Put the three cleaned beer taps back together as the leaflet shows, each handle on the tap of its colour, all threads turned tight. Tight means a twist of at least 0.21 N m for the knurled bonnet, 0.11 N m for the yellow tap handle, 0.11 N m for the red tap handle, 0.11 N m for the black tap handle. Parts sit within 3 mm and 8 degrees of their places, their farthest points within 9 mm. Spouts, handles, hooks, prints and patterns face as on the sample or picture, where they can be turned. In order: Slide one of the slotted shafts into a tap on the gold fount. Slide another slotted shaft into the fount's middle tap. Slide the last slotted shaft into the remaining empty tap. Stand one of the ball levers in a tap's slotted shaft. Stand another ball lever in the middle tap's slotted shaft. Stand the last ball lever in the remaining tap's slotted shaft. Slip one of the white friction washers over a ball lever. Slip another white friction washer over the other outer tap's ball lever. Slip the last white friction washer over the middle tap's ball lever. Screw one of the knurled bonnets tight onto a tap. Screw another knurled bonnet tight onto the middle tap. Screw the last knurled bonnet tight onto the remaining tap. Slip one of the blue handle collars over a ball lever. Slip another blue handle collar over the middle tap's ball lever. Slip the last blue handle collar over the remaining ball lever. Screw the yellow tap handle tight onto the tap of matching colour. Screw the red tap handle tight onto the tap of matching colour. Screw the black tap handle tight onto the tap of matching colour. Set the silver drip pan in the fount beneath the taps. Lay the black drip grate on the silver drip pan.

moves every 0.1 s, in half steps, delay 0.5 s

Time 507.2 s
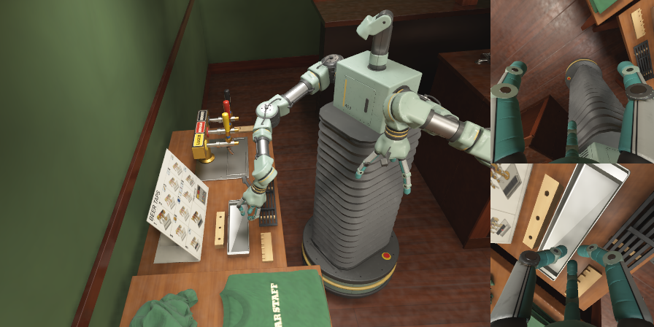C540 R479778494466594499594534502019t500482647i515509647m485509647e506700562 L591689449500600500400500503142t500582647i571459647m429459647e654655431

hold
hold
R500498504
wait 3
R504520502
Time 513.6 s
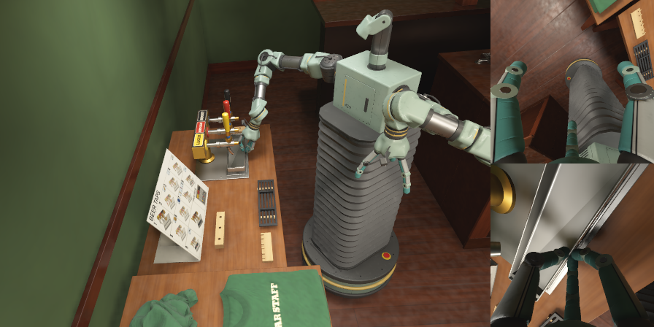C540 R474788617466594499594534502001t500487647i506504646m495504646e512690671 L591688450500600500400500503142t500582647i571459647m429459647e654655430

hold
hold
R502496496
hold
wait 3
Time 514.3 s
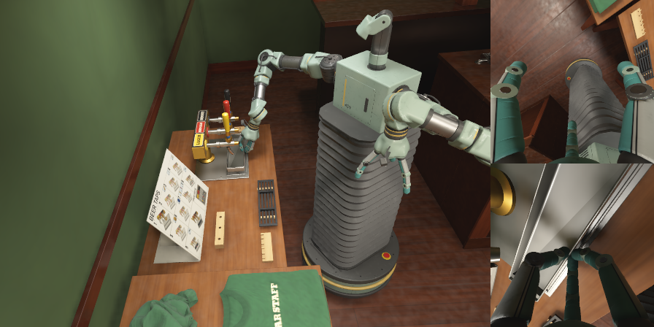C540 R474789618466594499594534502001t500487647i506504646m495504646e512690671 L591688450500600500400500503142t500582647i571459647m429459647e654655430

R504498500
R506502500502500504500
R506506500
R506508500502500506500
R506510500
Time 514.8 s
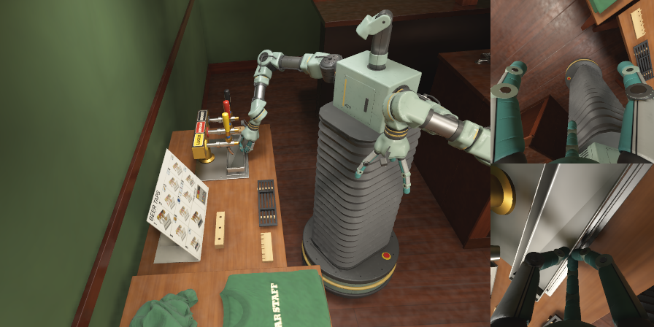C540 R474789617466594499594534502001t500487647i506504646m495504646e512690670 L591688450500600500400500503142t500582647i571459647m429459647e654655431

R506510500
R504510500
R502510500
R502506500
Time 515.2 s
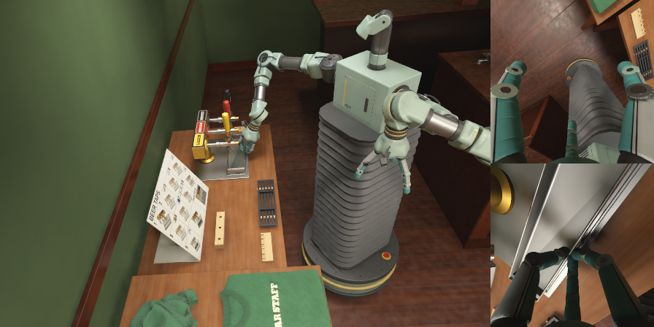C540 R474790617465594500594535502001t500487647i506504646m495504646e512691670 L591688450500600500400500503142t500582647i571459647m429459647e654655431

hold
hold
R502498502
Rt500511494i489493492m511493492
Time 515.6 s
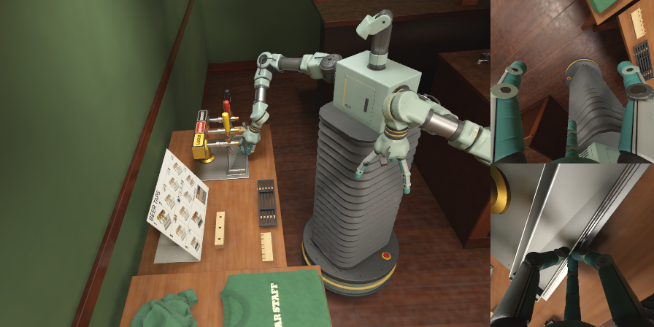C540 R474793617464593500593536502001t500487647i506504646m495504646e511692669 L591688450500600500400500503142t500582647i571459647m429459647e654655430

Rt500503497i500499497m500499497
Rt500497499i508504500m492504500
Rt500496500i509505501m491504501
Rt500496500m492504502
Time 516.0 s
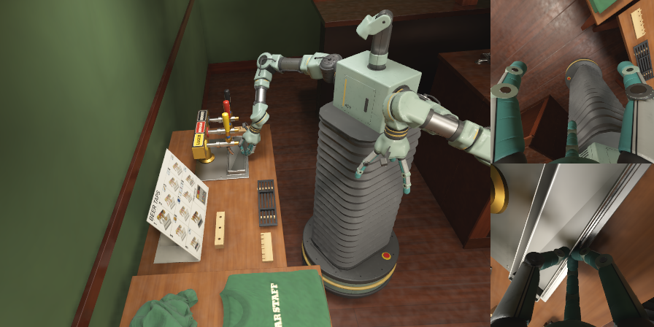C540 R474793617463593500593537502001t500487647i506504646m495504646e511693669 L591688450500600500400500503142t500582647i571459647m429459647e654655430

hold
R502498500t500499500
hold
hold
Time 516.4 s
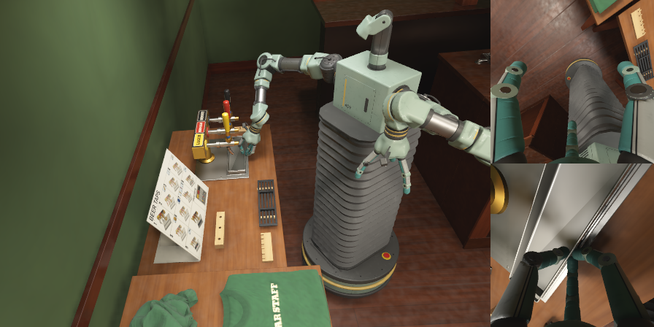C540 R474793617463593500593537502007t500486646i509505645m491505645e511693669 L591688449500600500400500503142t500582647i571459647m429459647e654655430

R508474500
R516450500
R528420493
R542400487e519456529
R554386483e523456531
R558380482
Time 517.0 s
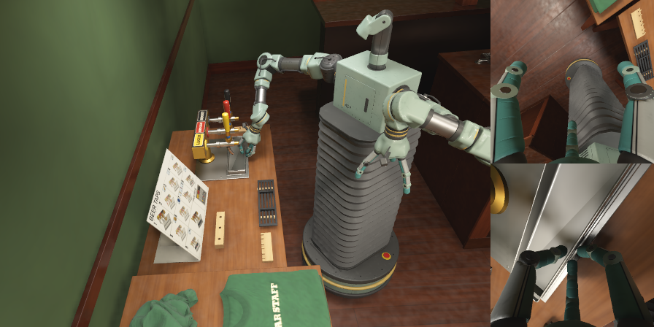C540 R475793617463593500593537502018t500482646i515509646m485509646e511693669 L591688449500600500400500503142t500582647i571459647m429459647e654655430

R556388482
R548400485
R538422487
R528444491
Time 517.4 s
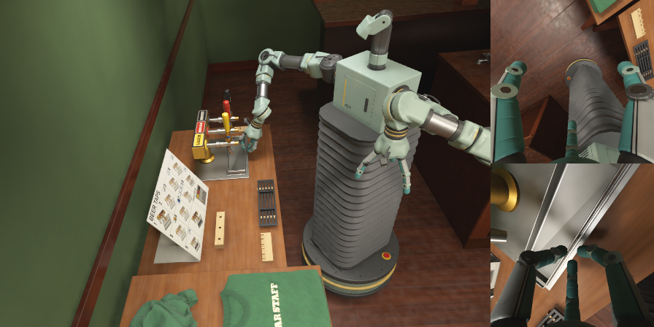C540 R479781616463593500593537502018t500482646i515509646m485509646e515687674 L591688450500600500400500503142t500582647i571459647m429459647e654655430

R516466496
hold
R504492500
hold
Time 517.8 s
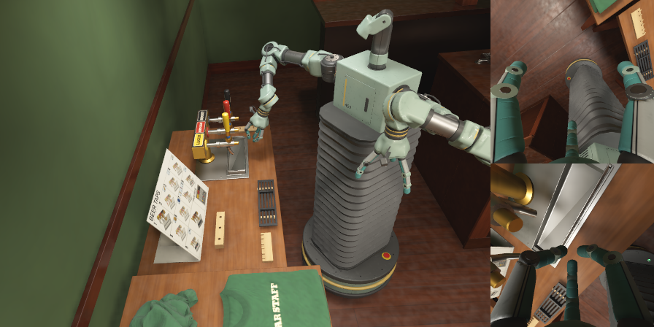C540 R487763613463593500593537502018t500482646i515509646m485509646e519682678 L591688449500600500400500503142t500582647i571459647m429459647e654655430

hold
B499500500
B491501500
B477502500
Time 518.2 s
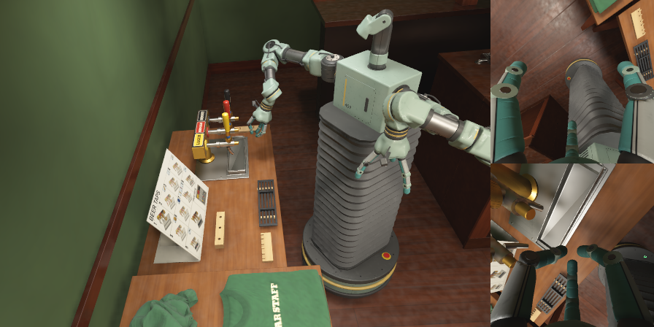C540 R490758612463593500593537502018t500482646i515509646m485509646e519681679 L591689449500600500400500503142t500582647i571459647m429459647e654655430

B462504500
B450505501
B444506501
B446506501
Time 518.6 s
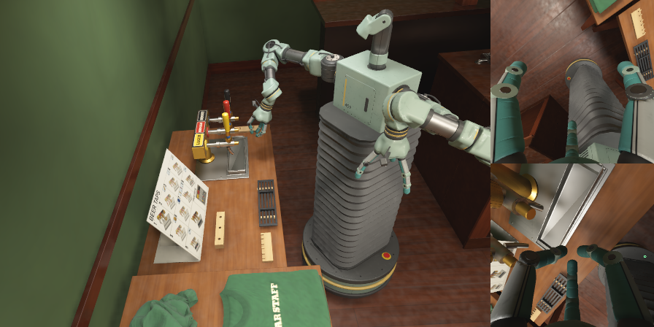C540 R490758612463593500593537502018t500482646i515509646m485509646e519681679 L591689450500600500400500503142t500582647i571459647m429459647e654655431

B454505500
B466503500
B482502500
hold
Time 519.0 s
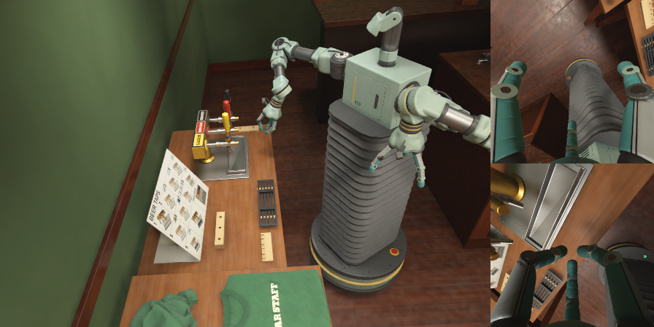C540 R509757621463593500593537502018t500482646i515509646m485509646e538681688 L611688459500600500400500503142t500582647i571459647m429459647e674655440

hold
hold
hold
hold
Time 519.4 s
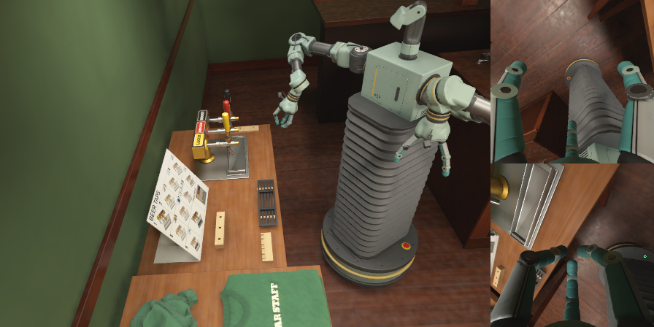C540 R524757628462593500593538503018t500482646i515509646m485509646e550681693 L626688465500600500400499503142t500582647i571459647m429459647e685655445

hold
hold
hold
hold
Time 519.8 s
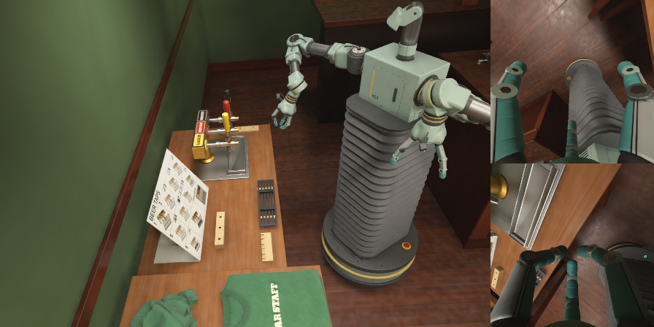C540 R521758626463593501593537503018t500482646i515509646m485509646e551681693 L622689464501600501400501503142t500582647i571459647m429459647e686655446

hold
hold
hold
R499500480496508500500
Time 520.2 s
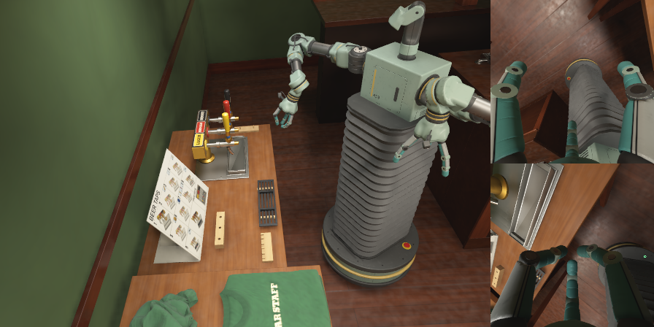C540 R523758627463593500593537503018t500482646i515509646m485509646e551681694 L625688465500600500400500503142t500582647i571459647m429459647e687655446

R493506454492518500500
R484512422488528500500
R481514402486536500500
R479516389484542500500
